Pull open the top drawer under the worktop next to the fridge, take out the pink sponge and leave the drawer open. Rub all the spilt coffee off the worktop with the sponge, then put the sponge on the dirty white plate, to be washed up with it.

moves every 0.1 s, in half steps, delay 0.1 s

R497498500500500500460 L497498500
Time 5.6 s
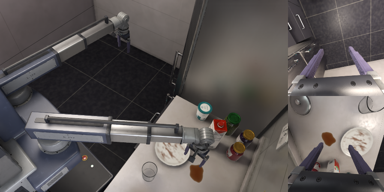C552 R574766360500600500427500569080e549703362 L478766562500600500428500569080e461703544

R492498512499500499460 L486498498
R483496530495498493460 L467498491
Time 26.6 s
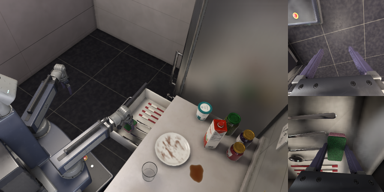C552 R492848453512598515423500563053e467787426 L368850530500600500428500569080e363787506

R500498500500500500490
R500498500501500501490
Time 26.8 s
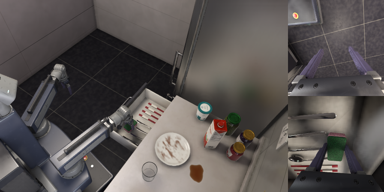C552 R492848453512598515423500563048e467787426 L368850530500600500428500569080e363787506

R500498500501500501490
R500500500500500500490
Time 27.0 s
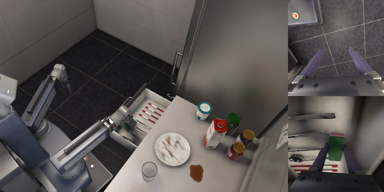C552 R492848453512598515423500563044e467787426 L368850530500600500428500569080e363787506

R500498500500500500490
R501498501500500500490
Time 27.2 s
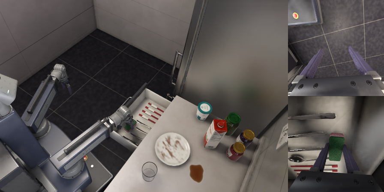C552 R492848453512598515423500563038e467787426 L368850530500600500428500569080e363787506

R503500500500500500490
R501500499500500500490
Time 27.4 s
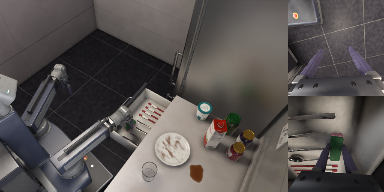C552 R492848453512598515423500563033e467787426 L367850530500600500428500569080e363787506

R501500499500500500490
R500500500500500500490
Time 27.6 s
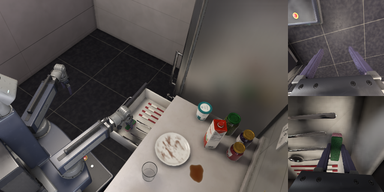C552 R492848453512598515423500563029e467787426 L368850530500600500428500569080e363787506

R500498500500500500490
R500492500500500500490e500494500 L500492500e499494501
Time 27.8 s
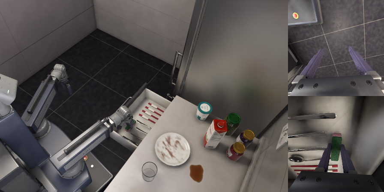C552 R492848453512598515423500563027e467787426 L368850530500600500428500569080e363787506

R500482500500500500490e501482501 L500480500e499482501
R500468500500500500490e501468501 L500466500e500468500
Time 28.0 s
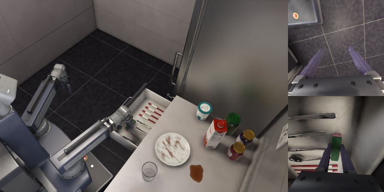C552 R492847453512598515423500563026e467786426 L368848530500600500428500569080e363786506

R500454500e500458500 L500454500e500458500
R500444500e499452499 L500442500e500452500
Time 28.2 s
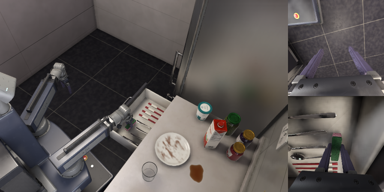C552 R492843453512598515423500563026e467782426 L367844530500600500428500569080e363782506

R500436500e497450497 L500436500e500450500
R500438500e497452497 L500436500e500452500
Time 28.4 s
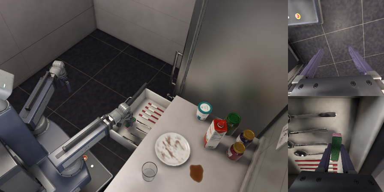C552 R492838453513598516423500563026e467777425 L367839530500600500428500569080e363777506

R501436499e499452499 L500436500e500452500
R501438499e500452500 L500436500e500452500
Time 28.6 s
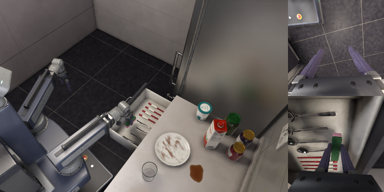C552 R492833453513598516423500563026e467771425 L367834530500600500428500569080e363771506

R500438500e500452500 L500436500e500452500
R500440500e501452501 L500438500e500452500
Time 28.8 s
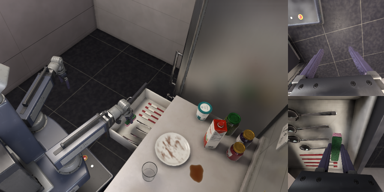C552 R492828453513598516423500563026e467766425 L367829530500600500428500569080e363766506

R500438500e500452500 L500438500e500452500
R500438500e500452500 L501436499e500452500
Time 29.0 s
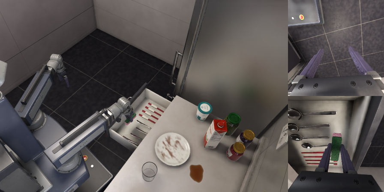C552 R492823453513598516423500563026e467761425 L367824530500600500428500569080e363761506

R500438500e500452500 L501436499e500452500
R500440500e501452501 L501438501e500452500
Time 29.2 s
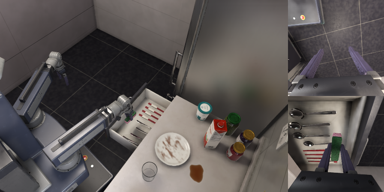C552 R492818453513598516423500563026e467757425 L367819530500600500428500569080e363757506

R501440499e501452501 L501438501e500452500
R501444499e503452503 L500444500e500452500
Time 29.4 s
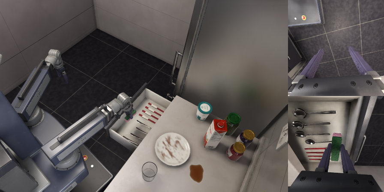C552 R492813453513598516423500563026e467751425 L368814531500600500428500569080e363751506

R500454500e504456504 L501454499e499456499
R500470500e503470506 L500468500e500470500
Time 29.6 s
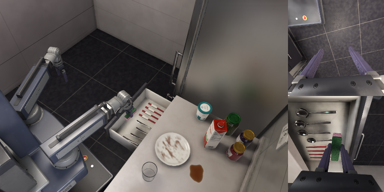C552 R492808453512598515423500563026e467747425 L368809530500600500428500569080e363747506

L500488500
hold
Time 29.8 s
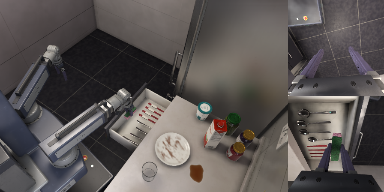C552 R492807453512598515423500563026e467745426 L368808531500600500428500569080e363745506

hold
hold
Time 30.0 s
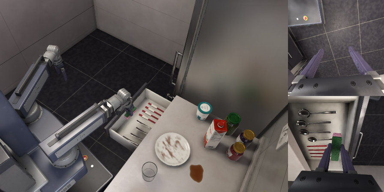C552 R492807453512598515423500563026e467745426 L367808531500600500428500569080e363745506

R525496496505502494500
R551490492511506488500
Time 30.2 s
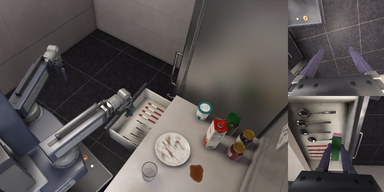C552 R493807453513598516423500564026e468745425 L367808531500600500428500569080e363745506

R583484484518510481500
R604476479523512475500
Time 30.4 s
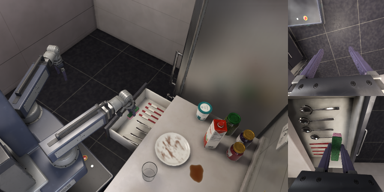C552 R501805452519596521425501566026e470745422 L367808531500600500428500569080e363745506

R617468474527512471500
R615462470527512471500
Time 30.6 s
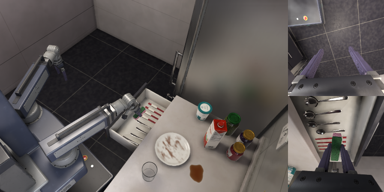C552 R512803449529591529428501569026e475745416 L368808530500600500428500569080e363745506

R613458469527514471500
R612456465526514472500
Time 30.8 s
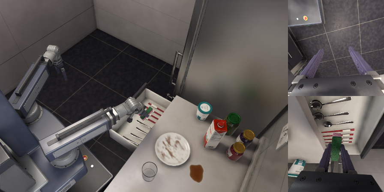C552 R524799446538585536431501572026e479745411 L367808530500600500428500569080e363745506

R607458458522518477500
R604464449518524481500
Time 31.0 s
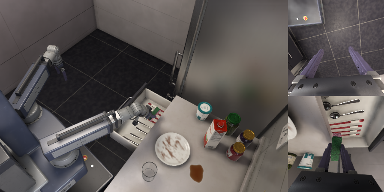C552 R534795443547579540435500576026e483745406 L367808530500600500427500569080e363745506

R598476438509532487500
R591488432503538494500
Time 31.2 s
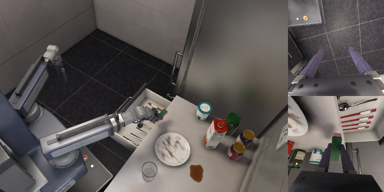C552 R545792437555575538443500582026e488745403 L368808530500600500427500569080e363745506

R584496425500542497500
R578498422500542500500
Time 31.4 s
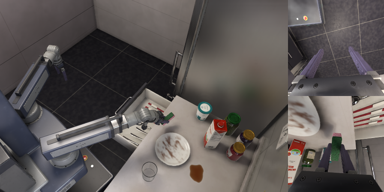C552 R553792430560574530455500589026e493745402 L368808530500600500428500569080e363745506

R572500422500542500500
R568500421500542500500
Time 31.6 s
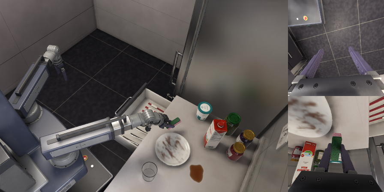C552 R561792422564574522468499595026e498745400 L368808530500600500428500569080e363745506

R564498420499542499500
R561498420499542499500
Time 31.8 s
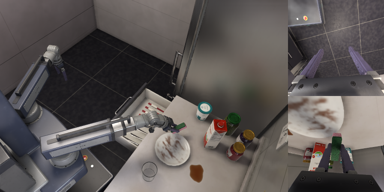C552 R567792414566574512482499598026e502745399 L368808530500600500428500569080e363745506

R556498419500542500500
R552500417500542500500
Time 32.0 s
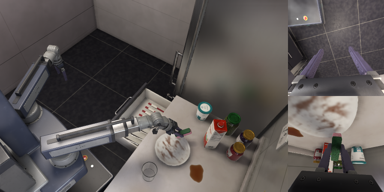C552 R573792406567574503497499600026e508745398 L368808530500600500428500569080e363745506

R546498418500542500500
R544498418499542499500
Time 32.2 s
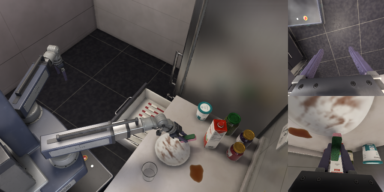C552 R578792398567574493511499599026e513745396 L368808530500600500428500569080e363745506

R539498419499542499500
R535500421499542501500
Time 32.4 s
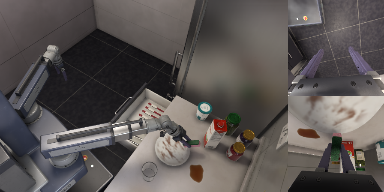C552 R583792390565574484525499597026e518745395 L368808530500600500428500569080e363745506

R531502422500542503500
R530506427502540504500
